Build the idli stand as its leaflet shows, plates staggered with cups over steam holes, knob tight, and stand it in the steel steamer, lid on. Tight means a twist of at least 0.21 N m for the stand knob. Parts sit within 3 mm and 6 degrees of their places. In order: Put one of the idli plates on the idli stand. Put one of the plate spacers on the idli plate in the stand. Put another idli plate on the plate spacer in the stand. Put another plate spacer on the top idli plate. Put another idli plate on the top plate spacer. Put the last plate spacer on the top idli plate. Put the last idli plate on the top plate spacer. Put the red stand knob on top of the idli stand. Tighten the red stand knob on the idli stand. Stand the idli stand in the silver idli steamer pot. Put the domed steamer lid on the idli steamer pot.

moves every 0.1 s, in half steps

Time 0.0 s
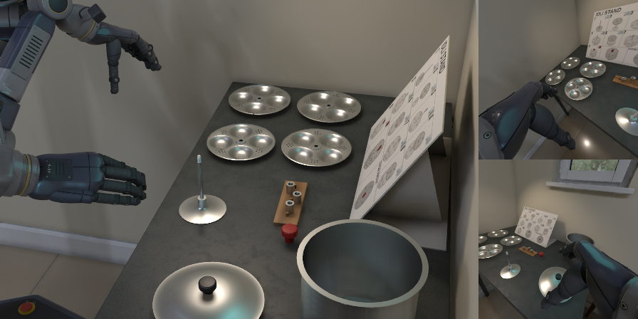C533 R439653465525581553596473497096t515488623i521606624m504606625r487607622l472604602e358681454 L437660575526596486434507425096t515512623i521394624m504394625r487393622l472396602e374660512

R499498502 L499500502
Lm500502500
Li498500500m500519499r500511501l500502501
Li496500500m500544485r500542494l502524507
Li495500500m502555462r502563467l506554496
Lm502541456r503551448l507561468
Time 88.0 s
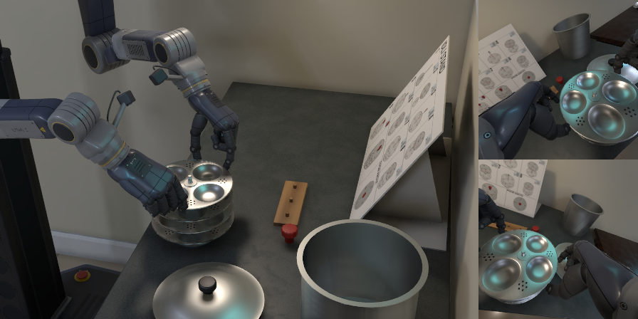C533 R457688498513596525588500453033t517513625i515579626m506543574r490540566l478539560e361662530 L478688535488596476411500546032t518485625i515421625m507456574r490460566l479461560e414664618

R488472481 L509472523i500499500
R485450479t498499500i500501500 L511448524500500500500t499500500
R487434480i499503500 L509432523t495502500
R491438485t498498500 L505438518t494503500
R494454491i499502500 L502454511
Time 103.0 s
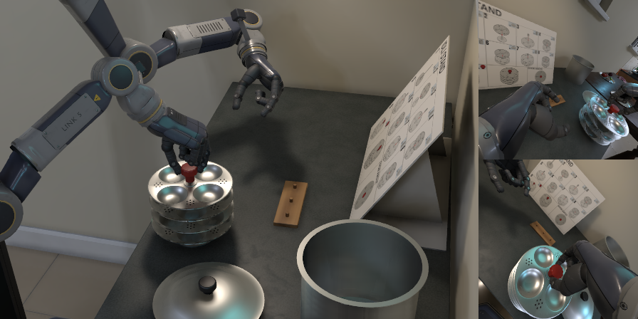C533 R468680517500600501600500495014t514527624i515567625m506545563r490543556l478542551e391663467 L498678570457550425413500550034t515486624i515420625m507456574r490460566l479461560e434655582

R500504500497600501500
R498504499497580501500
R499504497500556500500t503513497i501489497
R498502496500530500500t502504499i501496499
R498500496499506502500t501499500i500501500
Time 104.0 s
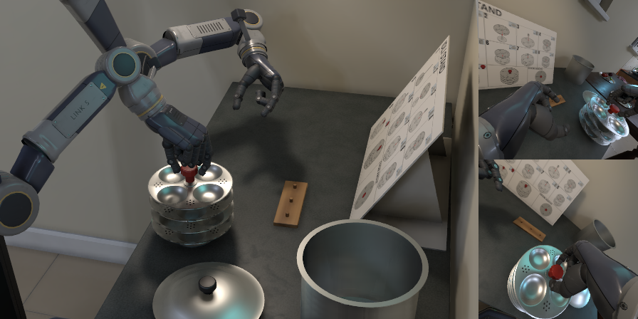C533 R468680517500600500597500476021t513522624i515571625m506545563r490543556l478542551e394663468 L498678570457550425413500549034t515486624i515420625m507456574r490460566l479461560e434655582

R497498498501398498500t501498500m500500506r500499504l501498506
R497498498501398498500i500501500m500500506r500500502l500499503
R498498499501398498500m500499505r500500502
R498498499500398500500m500499504l500500502
R499498497502398501500r500500502
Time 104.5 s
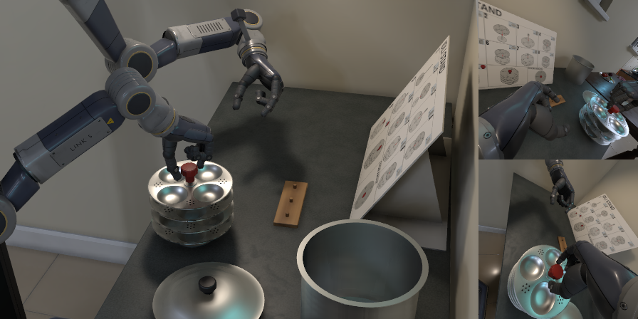C533 R467680516500600499569501572024t514519624i515574625m506544573r490541562l478540556e391663464 L498678570457550425413500549034t515486624i515420625m507456574r490460566l479461560e434655582

R497498498502396501500r500500502e577478473
R497498498502396501500r500500502l501500502
R498498496500396500500r500500502
R497498498500396500500
R497498498499396502500r500499501
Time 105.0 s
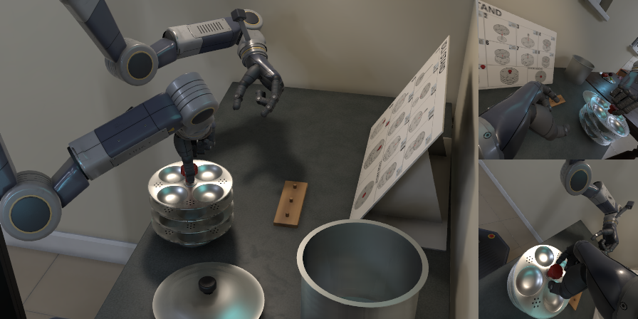C533 R468680516501600500489500599024t514519624i515574625m506543574r490541565l479539559e413655458 L498678570457550425413500549034t515486624i515420625m507456574r490460566l479461560e434654582

R497498498499398502500r500499501
R498496499502398501500
R497496501502398501500e581430525
R497498501500398500500e581416518
R499498497500398500500e577404520
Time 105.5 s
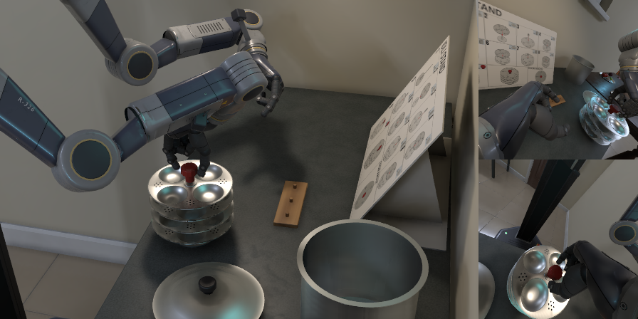C533 R467680517500600500407500538024t514520624i515574625m506543574r490540566l479539559e436636463 L498678570457550425413500549034t515486624i515420625m507456574r490460566l479461560e434655582

R499498497500398500500e566402530
R498498499500402500500t501504500i500497500e549410538
R498498496500422500500t501505500e534430536
R498498496500446500500i500496500e520450525
R497500498500472500500t500504500i499497500
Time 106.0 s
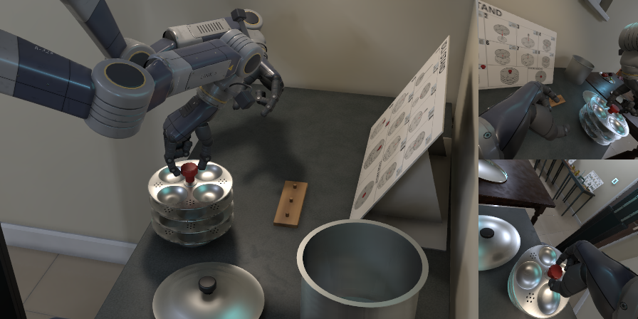C533 R468679516500600500406500465019t515523624i516572625m506543574r490540566l479539559e448616470 L498678570457550425413500550034t515486624i515420625m507456574r490460566l479461560e434655582

Rt500503500i500497500
Rt500503500i500497500
Rt500498500i500496500
Rt500498500i500499500
Rt500506499i500495499r500500499
R497500498t501514497i501489497m500500497r500500497l500500498
Rt501518496i502484496
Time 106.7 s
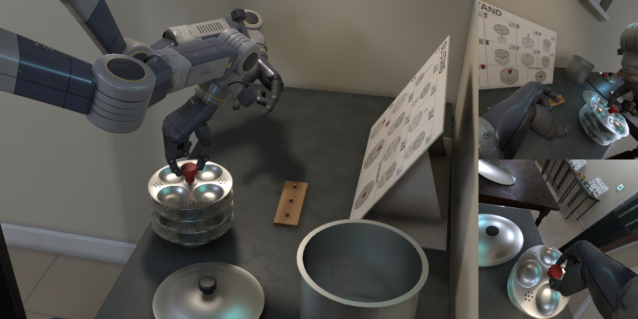C533 R468679516500600500409500458014t515526624i515567625m506543572r490540564l479539558e448615471 L498678570457550425413500549034t515486624i515420625m507456574r490460566l479461560e434655582

R495500497m500500497r500500497l501500497
Rt501517496i502485496m500500497r500500497
Rt501517495m500500497r500500497l501501498
Rm500500497r500500497l500500498
R497500498500512500500m500500497r500500497l500500498
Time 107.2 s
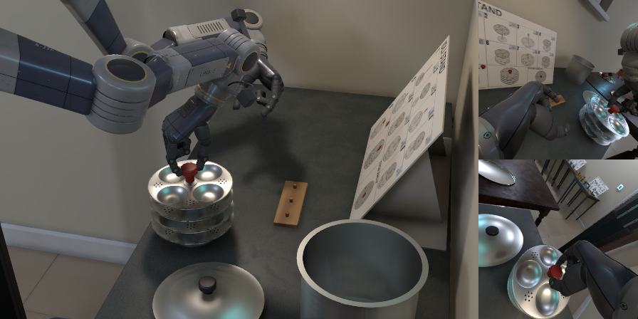C533 R467679516500600500409500459014t515526624i515566625m506544568r490540560l479540555e448615470 L498678570457550425413500549034t515486624i515420625m507456574r490460566l479461560e434655582

R497502498500534500500
R496504500500562500500m500500497r500501498l500501498e494514468
R496504500501586498500
R496504500503598499500
R497504498502602501500t503518496m500501498r499501499l500501498e469542419
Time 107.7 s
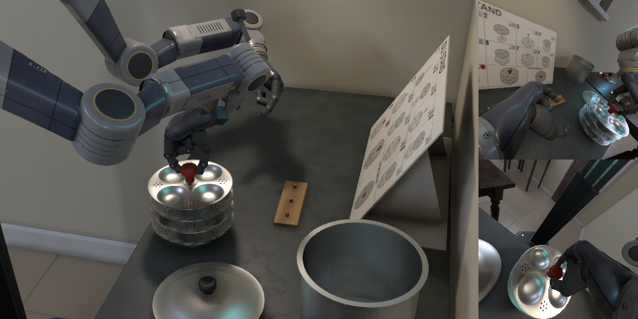C533 R467680516500600500404500527014t514526624i515566625m506544564r491541558l479541552e445621459 L498678570457550425413500549034t515486624i515420625m507456574r490460566l479461560e434655582

R498504499502604501500
R497504501500604500500
R498506499500604500500r500501499e435550423
R498506499501604498500
R498506499501604498500
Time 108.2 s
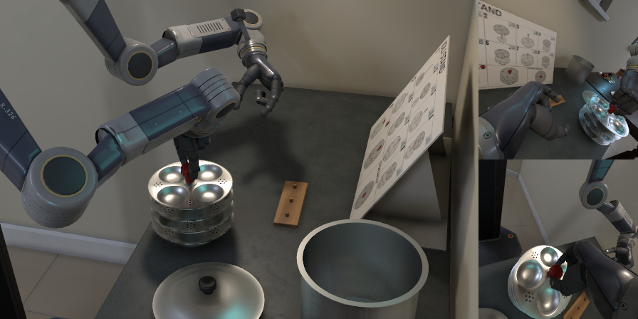C533 R467680516500600499459501591014t514527624i515567625m506545563r490542556l478542551e430633438 L498678570457550425413500549034t515486624i515420625m507456574r490460566l479461560e434654582

R498506499500604500500e422548455
R498506499500604500500
R498506499501604498500
R498506499501604498500
R498506499500604500500t504517495r500501499
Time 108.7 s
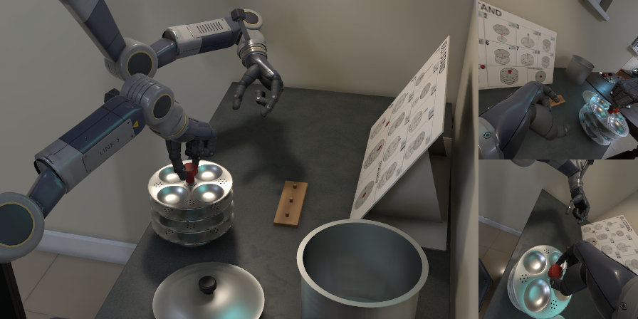C533 R467680516500600500560500580014t514527624i515567625m506545563r490542556l478542551e410647433 L498678570457550425413500549034t515486624i515420625m507456574r490460566l479461560e434654582

R501506498500604500500
R501506498500604500500
R499506497498604499500
R499506497498604499500e519514567
R499506497498604499500
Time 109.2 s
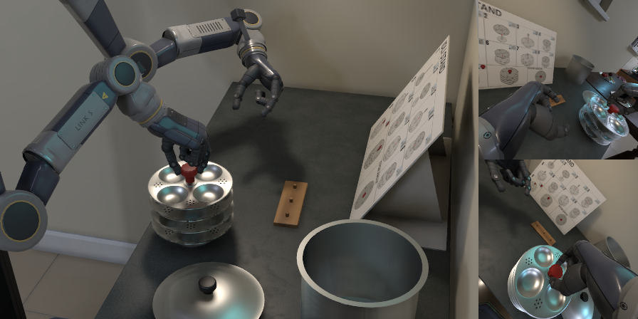C533 R468680516500600501600500496014t515527624i515567625m506545563r490543556l478542551e405657450 L498678570457550425413500549034t515486624i515420625m507456574r490460566l479461560e434654582

R499506497498604499500
R499506497498592499500e554482565
R498504496497570501500
R498504496499542502500t502509498i501492498
R498502496500518500500t500499500i500499500
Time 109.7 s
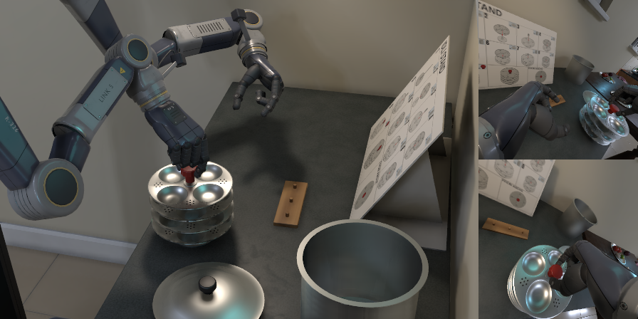C533 R468680516500600501578500438015t515526624i515567625m506545563r490543556l478542551e416654465 L498678570457550425413500549034t515486624i515420625m507456574r490460566l479461560e434654582

R498502496500492500500t500499500i500502500
R498502496498466499500t500498500i500503500
R497502498498438499500t500497500i500504500
R498500499500416500500t500495500i500505500m500499503r500499502l500499501e456514439
R498498499500402500500i500503500m500499506r500497503l500498505
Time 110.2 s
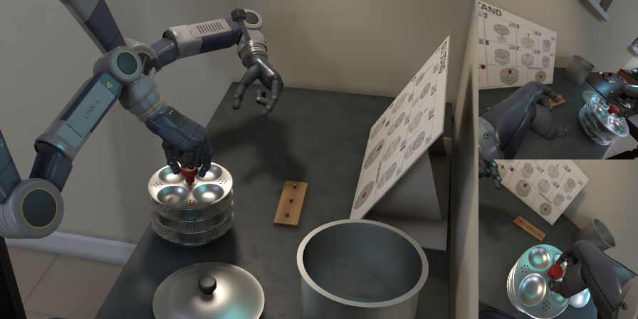C533 R468680516499600500599501484022t515521624i515573625m506544564r490542557l478541551e409656456 L498678570457550425413500549034t515486624i515420625m507456574r490460566l479461560e434655582

R498496499500398500500i500502500r500498506l500499504e454504435
R497496501501396498500t500499500m500500506r500499504l500499503
R500498500501396498500m500500506l501499504e499476431
R498498499501398498500r500500502l501499504
R498498499502398501500r500500502l501500504
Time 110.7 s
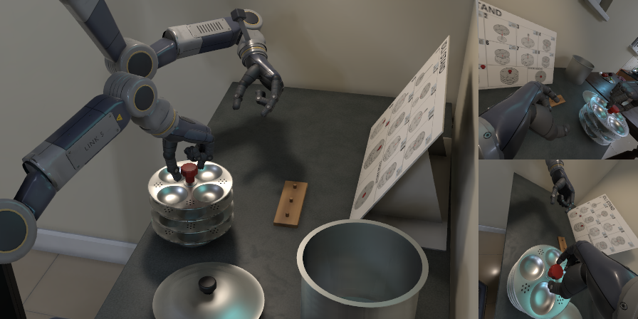C533 R467680516501600499569500573024t515519624i515574625m506543573r490540562l479539558e405652438 L498678570457550425413500549034t515486624i515420625m507456574r490460566l479461560e434654582

R498498499502398501500r500500502l500500502
R499498497502398501500r500500502
R498496499502396501500r500500502
R499496502502396501500r500500502
R499496502502398501500
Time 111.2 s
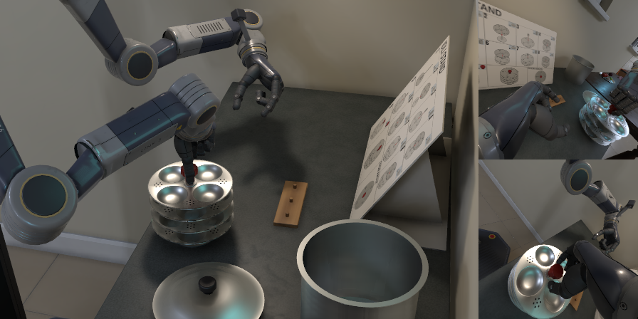C533 R467680516500600499489501599024t515519624i515574625m506543574r490540565l478539559e423637433 L498678570457550425413500549034t515486624i515420625m507456574r490460566l479461560e434654582

R497496501500398500500
R497496501500396500500
R497496501500396500500e569446577
R497498501500398500500
R497498498500398500500
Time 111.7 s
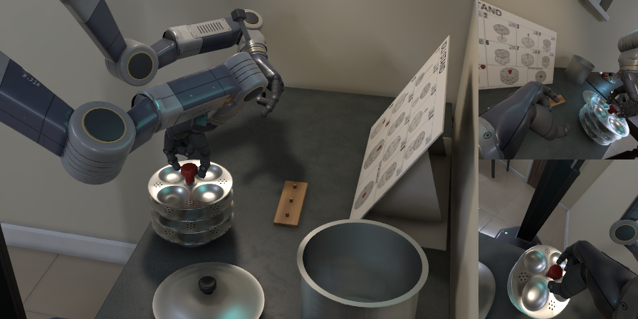C533 R467680516500600500408500538024t515519624i515574625m506543574r490540566l479539559e442624451 L498678570457550425413500549034t515486624i515420625m507456574r490460566l479461560e434655582

R497498498500398500500e535456586
R497498498500398500500
R499498497500410500500t500505500i500496500
R499498497500432500500
R497500498499460497500t500505500
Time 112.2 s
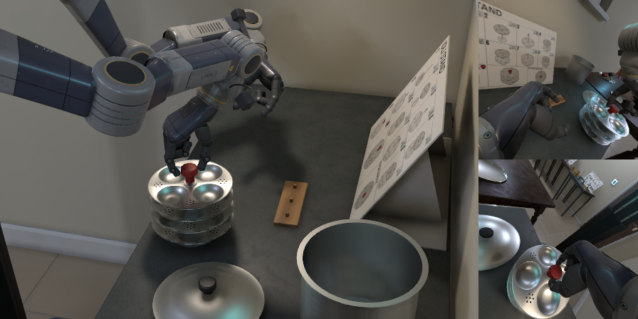C533 R467680516500600500408500461019t515523624i515571625m506543574r490540566l479539559e448616470 L498678570457550425413500549034t515486624i515420625m507456574r490460566l479461560e434655582

R497500498499484497500t500504500i500496500
R497500498500496500500t500501500
Rt500499500i500496500
Ri500496500
R497500498500514500500t500501500i500501500e502496497
R498500499500536500500t501508499i501495499m500500499r500500499l500500499
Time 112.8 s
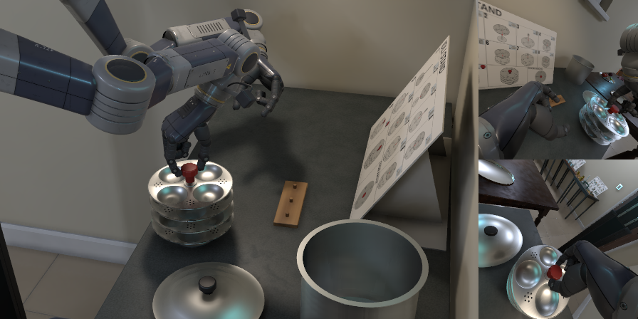C533 R467680516500600500409500459017t515523624i515567625m506543574r490540566l479539559e448615470 L498678570457550425413500549034t515486624i515420625m507456574r490460566l479461560e434655582

R498502499501562498500t501515497i501489497m500500497r500500497l501500497
R498502496501584498500t502517495i502483495
R498502496500598500500m500500497r500500497l501501497e480532428
R497502498502602501500t503517496i502484495m500500497r500500497l501501497
R497502498502602501500t504517496m500500497
